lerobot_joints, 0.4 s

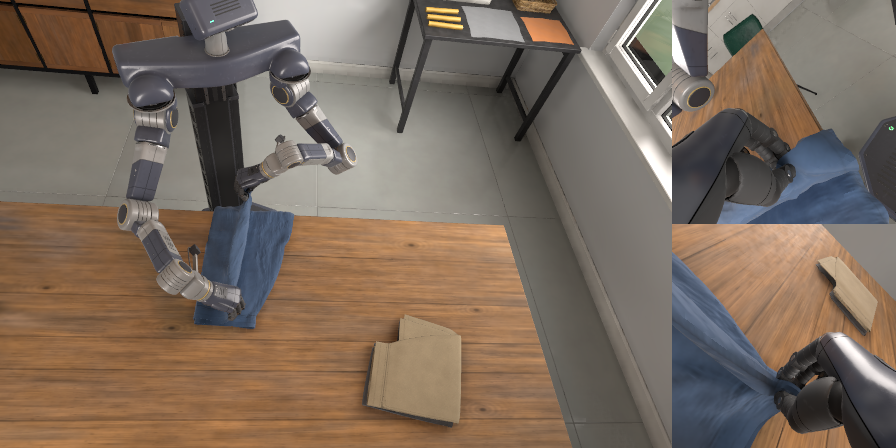R joints 30 57 -44 58 69 -84 -58, 600 -188 852, -1 0 -100, 39 92 -1, 0, tips 14 46 121, 21 58 125, 3 57 125, -12 52 122, -28 53 109. L joints 31 48 -70 118 84 -91 -37, 264 -8 919, -4 -7 -100, 42 91 -8, 0, tips 17 -48 121, 21 -60 126, 5 -55 125, -13 -51 121, -28 -52 109. Torso joints 531. Base. Camera 1160 -271 2044, -48 34 -81, 44 89 12
{"right_j1.pos": 30.4, "right_j2.pos": 57.3, "right_j3.pos": -44.4, "right_j4.pos": 58.4, "right_j5.pos": 68.6, "right_j6.pos": -83.9, "right_j7.pos": -57.8, "right_grip.pos": 0, "right_thumb_x.pos": 14.0, "right_thumb_y.pos": 46.4, "right_thumb_z.pos": 120.7, "right_index_x.pos": 21.4, "right_index_y.pos": 58.0, "right_index_z.pos": 125.5, "right_middle_x.pos": 2.7, "right_middle_y.pos": 57.2, "right_middle_z.pos": 124.9, "right_ring_x.pos": -12.4, "right_ring_y.pos": 51.6, "right_ring_z.pos": 121.8, "right_little_x.pos": -27.7, "right_little_y.pos": 53.0, "right_little_z.pos": 109.1, "left_j1.pos": 31.3, "left_j2.pos": 47.6, "left_j3.pos": -69.7, "left_j4.pos": 118.3, "left_j5.pos": 84.3, "left_j6.pos": -91.2, "left_j7.pos": -37.1, "left_grip.pos": 0, "left_thumb_x.pos": 16.9, "left_thumb_y.pos": -47.9, "left_thumb_z.pos": 121.0, "left_index_x.pos": 21.2, "left_index_y.pos": -60.3, "left_index_z.pos": 126.4, "left_middle_x.pos": 4.6, "left_middle_y.pos": -55.1, "left_middle_z.pos": 124.7, "left_ring_x.pos": -12.8, "left_ring_y.pos": -50.7, "left_ring_z.pos": 121.3, "left_little_x.pos": -27.7, "left_little_y.pos": -52.5, "left_little_z.pos": 109.4, "t1.pos": 530.9, "forward.pos": 0.0, "left.pos": 0.0, "turn_left.pos": 0.0}

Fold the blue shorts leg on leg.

{"right_j1.pos": 29.0, "right_j2.pos": 58.8, "right_j3.pos": -45.7, "right_j4.pos": 57.6, "right_j5.pos": 66.7, "right_j6.pos": -84.6, "right_j7.pos": -55.7, "right_grip.pos": 0, "right_thumb_x.pos": 20.7, "right_thumb_y.pos": 77.8, "right_thumb_z.pos": 100.9, "right_index_x.pos": 19.5, "right_index_y.pos": 33.1, "right_index_z.pos": 113.5, "right_middle_x.pos": 4.4, "right_middle_y.pos": 45.1, "right_middle_z.pos": 119.1, "right_ring_x.pos": -12.4, "right_ring_y.pos": 51.6, "right_ring_z.pos": 121.8, "right_little_x.pos": -27.7, "right_little_y.pos": 53.0, "right_little_z.pos": 109.1, "left_j1.pos": 35.2, "left_j2.pos": 44.2, "left_j3.pos": -69.7, "left_j4.pos": 117.6, "left_j5.pos": 86.3, "left_j6.pos": -91.0, "left_j7.pos": -41.9, "left_grip.pos": 0, "left_thumb_x.pos": 21.3, "left_thumb_y.pos": -78.6, "left_thumb_z.pos": 101.1, "left_index_x.pos": 19.6, "left_index_y.pos": -32.2, "left_index_z.pos": 113.2, "left_middle_x.pos": 5.1, "left_middle_y.pos": -43.9, "left_middle_z.pos": 119.3, "left_ring_x.pos": -12.7, "left_ring_y.pos": -50.7, "left_ring_z.pos": 121.6, "left_little_x.pos": -27.7, "left_little_y.pos": -52.4, "left_little_z.pos": 109.4, "t1.pos": 530.9, "forward.pos": 0.0, "left.pos": 0.0, "turn_left.pos": 0.0}
